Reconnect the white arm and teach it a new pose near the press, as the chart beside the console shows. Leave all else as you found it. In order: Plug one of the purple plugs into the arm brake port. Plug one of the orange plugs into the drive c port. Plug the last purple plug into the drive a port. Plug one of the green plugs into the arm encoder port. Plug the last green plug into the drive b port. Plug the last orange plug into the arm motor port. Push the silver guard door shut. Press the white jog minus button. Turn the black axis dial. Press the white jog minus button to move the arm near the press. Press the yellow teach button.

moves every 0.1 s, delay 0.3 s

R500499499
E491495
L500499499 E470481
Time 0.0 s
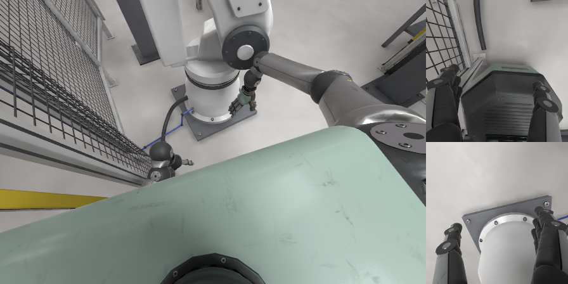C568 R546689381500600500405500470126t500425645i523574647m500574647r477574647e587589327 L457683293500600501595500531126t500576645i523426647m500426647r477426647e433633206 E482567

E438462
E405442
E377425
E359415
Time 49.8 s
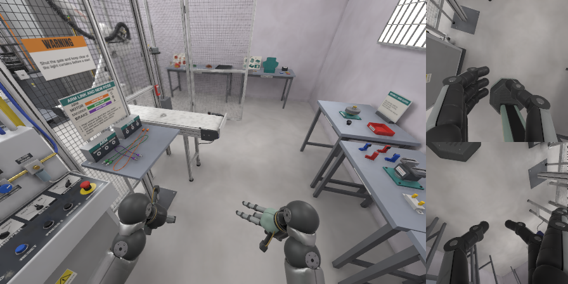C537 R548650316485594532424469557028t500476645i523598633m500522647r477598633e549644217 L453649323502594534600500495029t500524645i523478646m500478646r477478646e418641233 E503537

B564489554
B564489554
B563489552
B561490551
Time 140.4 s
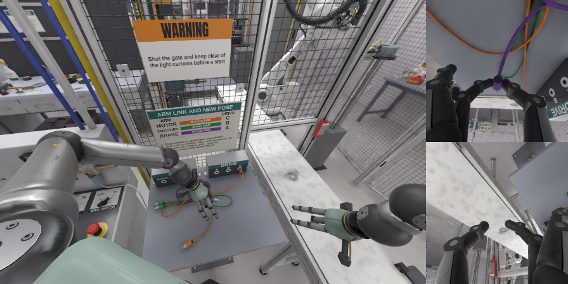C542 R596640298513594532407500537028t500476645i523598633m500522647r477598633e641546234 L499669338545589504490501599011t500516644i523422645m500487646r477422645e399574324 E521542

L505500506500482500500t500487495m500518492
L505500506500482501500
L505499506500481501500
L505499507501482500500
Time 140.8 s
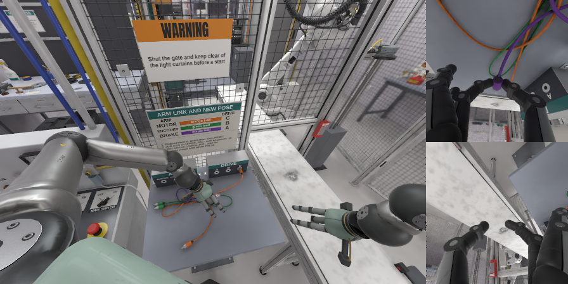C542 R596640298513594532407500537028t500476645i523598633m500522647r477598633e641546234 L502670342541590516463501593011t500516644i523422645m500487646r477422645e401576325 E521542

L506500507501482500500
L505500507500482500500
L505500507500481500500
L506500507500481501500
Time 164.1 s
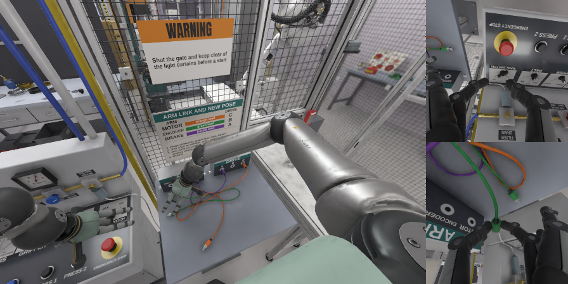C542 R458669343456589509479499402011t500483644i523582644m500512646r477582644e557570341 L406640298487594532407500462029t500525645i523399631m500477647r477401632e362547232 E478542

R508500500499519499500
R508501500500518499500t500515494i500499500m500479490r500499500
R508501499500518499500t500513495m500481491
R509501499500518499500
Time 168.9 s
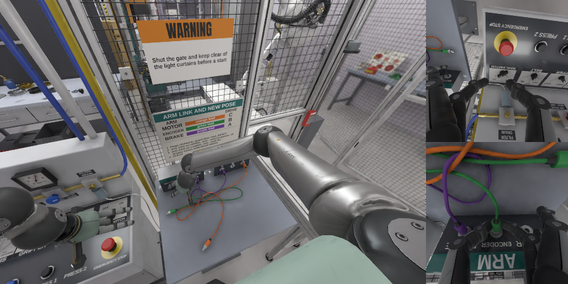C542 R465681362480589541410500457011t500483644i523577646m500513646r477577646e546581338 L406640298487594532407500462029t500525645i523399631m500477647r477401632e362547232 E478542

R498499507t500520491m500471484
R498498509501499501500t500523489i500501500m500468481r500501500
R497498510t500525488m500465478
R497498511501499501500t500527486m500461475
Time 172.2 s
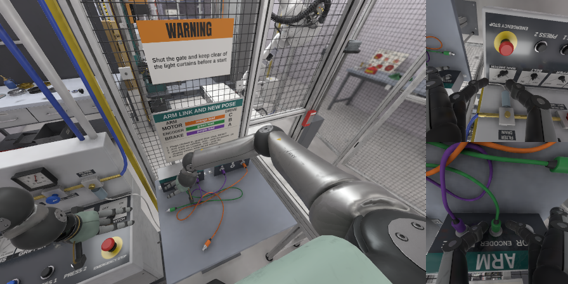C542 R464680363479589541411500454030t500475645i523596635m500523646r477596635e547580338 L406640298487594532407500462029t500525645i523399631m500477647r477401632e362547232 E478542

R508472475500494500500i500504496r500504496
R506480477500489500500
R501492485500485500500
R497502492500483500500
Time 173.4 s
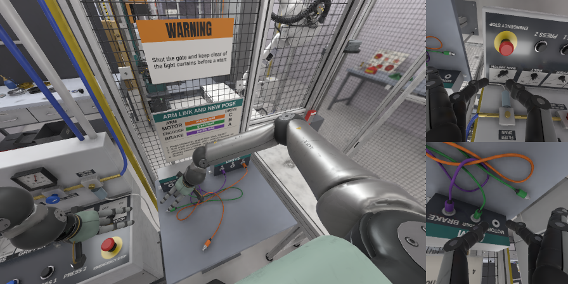C542 R464667348461589526444500417029t500476645i523598634m500523647r477599632e560570340 L406640298487594532407500462029t500525645i523399631m500477647r477401632e362547232 E478542

R496503494500482501500r500504496
R496504493500481500500i500504497
R496504493500482500500
R495503493500482501500e491496501
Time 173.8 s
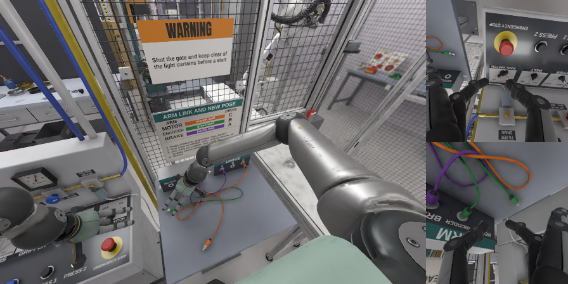C542 R462669346456588514469500405029t500476645i523597634m500523647r477598633e561570340 L406640298487594532407500462029t500525645i523399631m500477647r477401632e362547232 E478542

R495503494500482500500i500504496r500504496
R496504494500482500500
R496505493500482500500i500504497
R495511492500484500500i500503498
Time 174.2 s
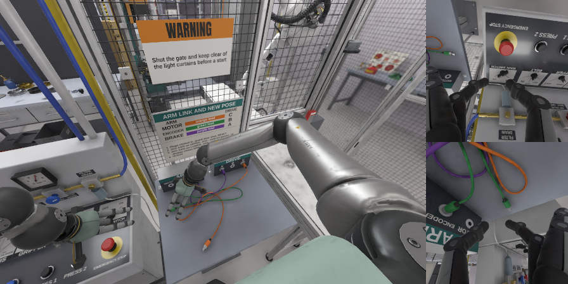C542 R459671343453588502496500400029t500476645i523599632m500523647r477598633e559569341 L406640298487594532407500462029t500525645i523399631m500477647r477401632e362547232 E478542

R493523490500486500500i500503497r500506494
R494529491500491500500
R496524494500496501500i500502498r500504496
R499514496r500504496
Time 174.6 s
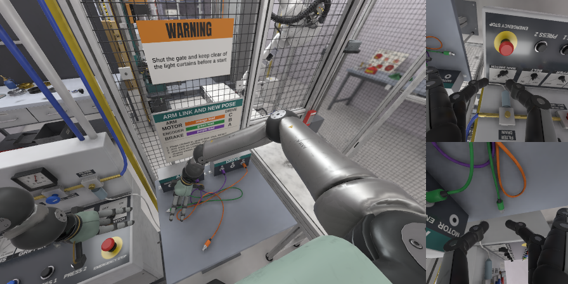C542 R457674340454588490522500403029t500476645i523602630m500523647r477598633e553569341 L406640298487594532407500462029t500525645i523399631m500477647r477401632e362547232 E478542

hold
Rr500504496
hold
hold
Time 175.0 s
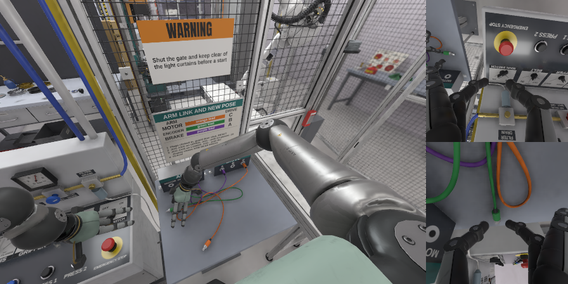C542 R455684337455588485531500405029t500476645i523601631m500523647r477598633e548576339 L406640298488594532407500462029t500525645i523399631m500477647r477401632e362547232 E478542

R500501500
R499503500r500504496
R499504499500499500500
R499504499
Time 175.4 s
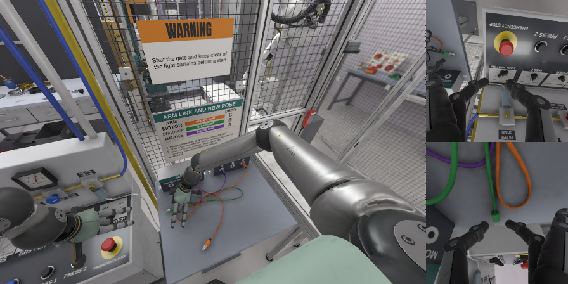C542 R455685337455588485531500405029t500476645i523601630m500523647r477598633e548576339 L406640298487594532407500462029t500525645i523399631m500477647r477401632e362547232 E478542

R499504499
R500505499r500504496
R501505500
R501505500
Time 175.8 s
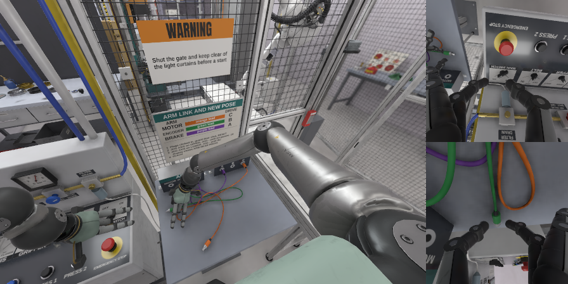C542 R454687337455588485532500405029t500476645i523601630m500523647r477598633e547577339 L406640298487594532407500462029t500525645i523399631m500477647r477401632e362547232 E478542

R501505499
R501505499r500504496
R501505500
R501505499
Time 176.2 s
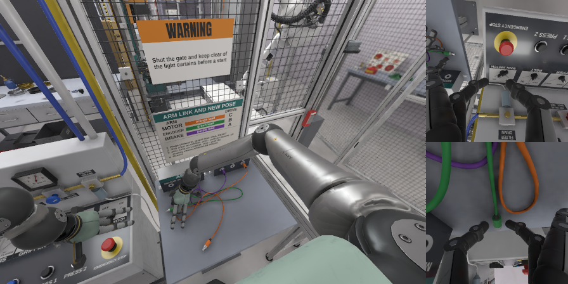C542 R453689337455588485532500405029t500476645i523601630m500523647r477598633e546579338 L406640298487594532407500462029t500525645i523399631m500477647r477401632e362547232 E478542

R501505499
R501499499
Rr500504496
R501499500
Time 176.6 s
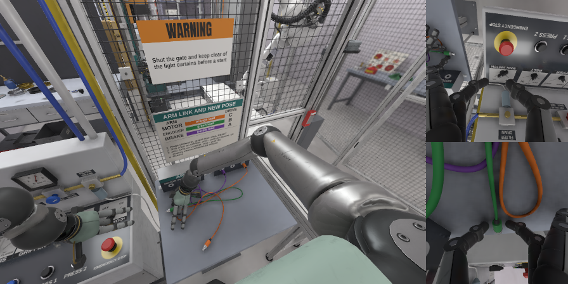C542 R453691337455588485532500405029t500476645i523601630m500523647r477597634e545580338 L406640298487594532407500462029t500525645i523399631m500477647r477401632e362547232 E478542

hold
hold
Rr500504497
Rt500499501
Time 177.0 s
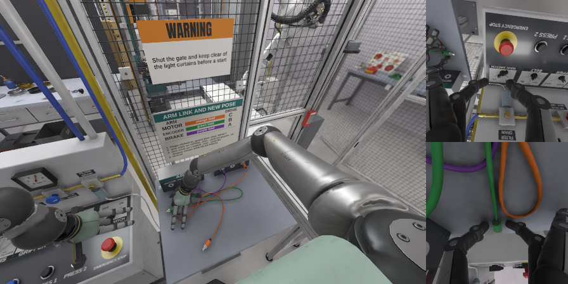C542 R453691337455588485532500405029t500476645i523601630m500523647r477597634e545580338 L406640298487594532407500462029t500525645i523399631m500477647r477401632e362547232 E478542

R501500499
R501501499t500500501i500501499m500499500r500504496
Rt500504500m500496500
Rt500505500m500495500
R501501499500500499500t500505500m500495500
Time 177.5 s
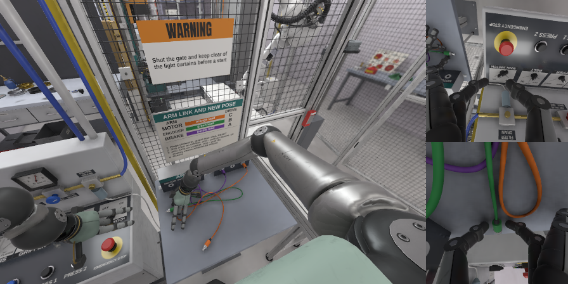C542 R453691337455588485531500405029t500476645i523601630m500523647r477599632e545580338 L406640298487594532407500462029t500525645i523399631m500477647r477401632e362547232 E478542

Rt500505500i500502498m500495500
Rt500505500m500495500
Rt500506500m500495500
Rm500495500
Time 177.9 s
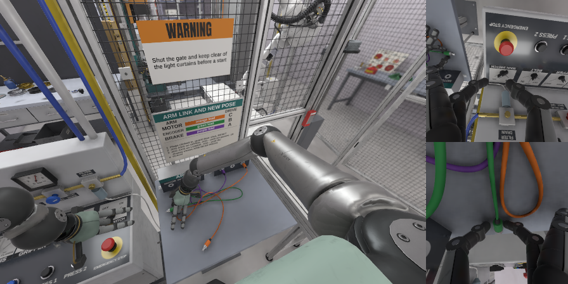C542 R453691338456588486531500405021t500480645i523600631m500518647r477598633e545580338 L406640298487594532407500462029t500525645i523399631m500477647r477401632e362547232 E478542

R502502498t500503499m500496499
Rt500513494i500501499m500480490r500502498
Rt500523488i500498502m500466479r500499501
Rt500528484i500495504m500460473r500496503
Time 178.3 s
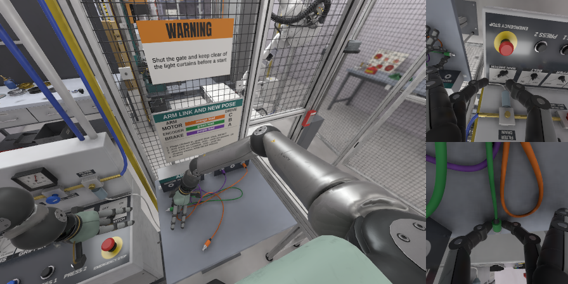C542 R453691338456588486531500405014t500483646i523600632m500515647r477598633e544580338 L406640298487594532407500462029t500525645i523399631m500477647r477401632e362547232 E478542

R502501498t500527485i500493505m500462475r500495504
R502495498i500493505m500461475r500495504
R502487498i500493505r500494504
R501478500t500523488i500493504m500465479r500496503
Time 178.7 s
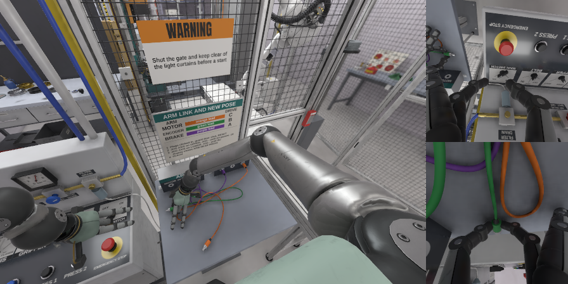C542 R453691338456588486531500405010t500485644i523596635m500513646r477595636e544580338 L406640298487594532407500462029t500525645i523399631m500477647r477401632e362547232 E478542

R501473500t500518492i500493504m500473486r500496503
R501479499t500512496i500494503m500481492r500496503
R501491499i500494503r500498501
R501498499t500512495
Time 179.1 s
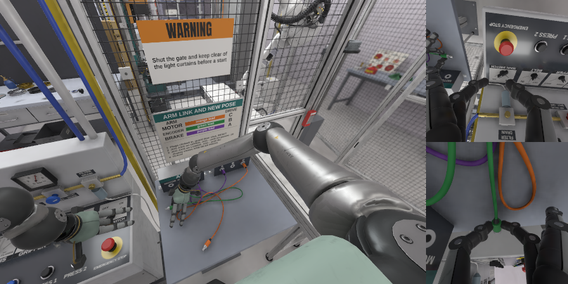C542 R454685337456589486531500405010t500485644i523587641m500513646r477590640e546577338 L406640298487594532407500462029t500525645i523399631m500477647r477401632e362547232 E478542

Ri500496502r500502499
hold
R505495500500501500500i500497501
R511490503500504500500
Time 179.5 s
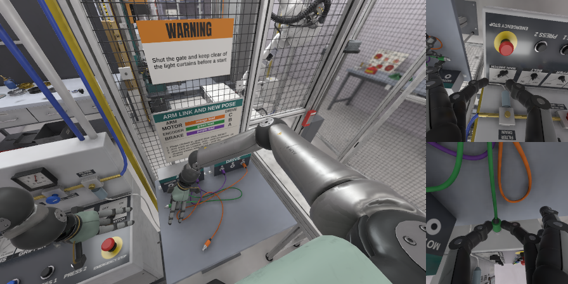C542 R453681337456589485531500405011t500484645i523581644m500513646r477584643e547574339 L406640298487594532407500462029t500525645i523399631m500477647r477401632e362547232 E478542

R520482507499508500500
R529474510498512500500
R535473512498515500500e537483502
R538481513497517500500
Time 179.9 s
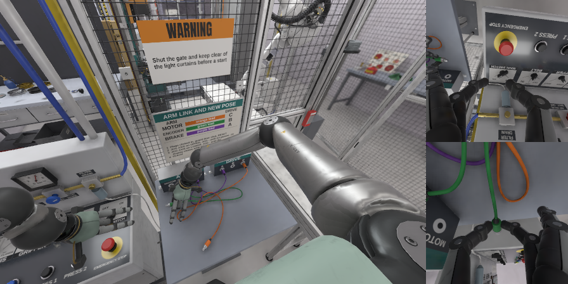C542 R457679338456589487527499404011t500484645i523577645m500513646r477587641e550573340 L406640298488594532407501462029t500525645i523399631m500477647r477401632e362547232 E478542

R538489514497518500500
R537496514497518500500t500514494m500479490
R538501513497518501500t500513495m500481491
R537502512497518501500
